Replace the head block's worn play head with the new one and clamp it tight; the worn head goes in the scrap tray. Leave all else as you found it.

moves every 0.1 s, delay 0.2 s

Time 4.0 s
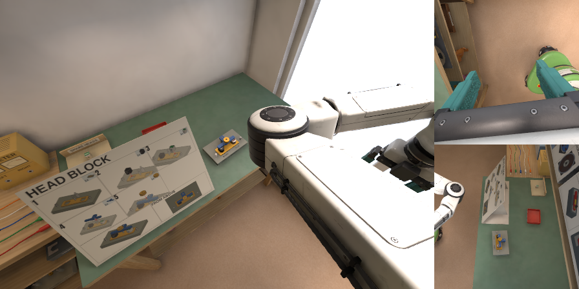C553 R610611301500600503569502427094e528559299

hold
R500497500
R500490500e500491500
R500481500e500482500
R500476499e500477500
R500478499e500478500
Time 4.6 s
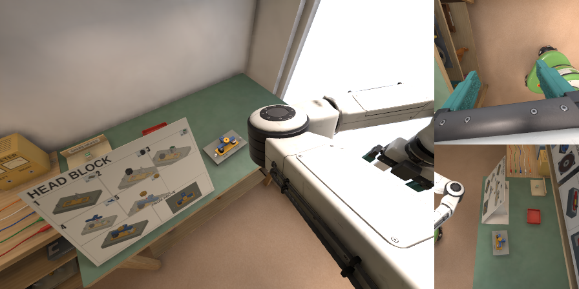C553 R610610301500600503569502427094e528559299

R500482500e500480499
R500490500e500488499
hold
hold
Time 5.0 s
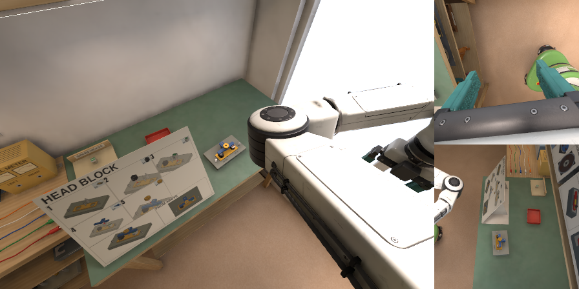C553 R610610301500600503568502427094e528559299

hold
hold
hold
B502501502
B506502506
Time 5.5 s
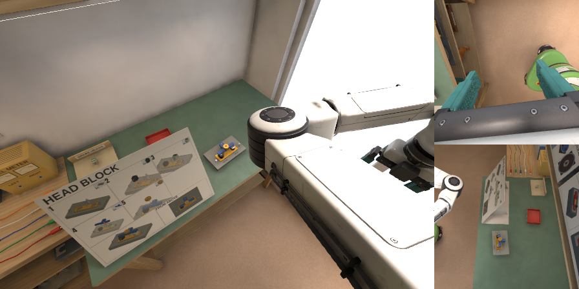C553 R610611301500600503569502427094e528560299

B510503510
B515505515
B520508521
B524509525
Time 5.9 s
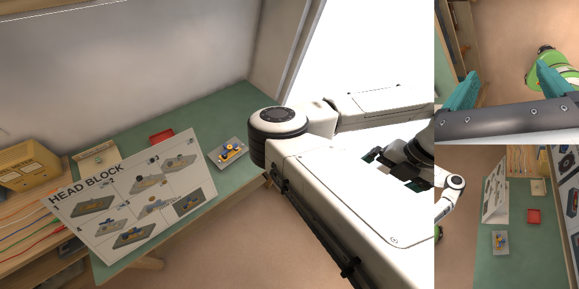C553 R610611301500600503569502427094e528560299

B528510528
B531512531
B533513534
B535513536
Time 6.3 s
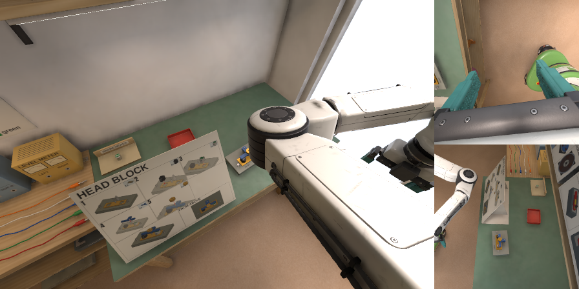C553 R610611301500600503569502427094e527560299

B536513537
B537514537
B536514537
B534513536
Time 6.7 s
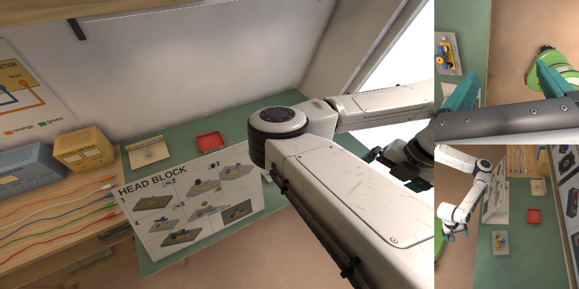C553 R610611301500600503569502427094e524560300

B533512533
B530511530
B527510527
B523509524
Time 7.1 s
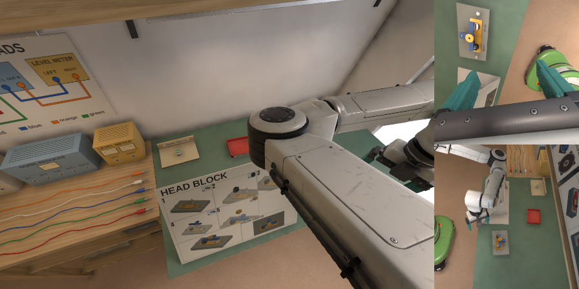C553 R610611301500600503569502427094e528560299

B519507519
B514505514
B509503509
hold
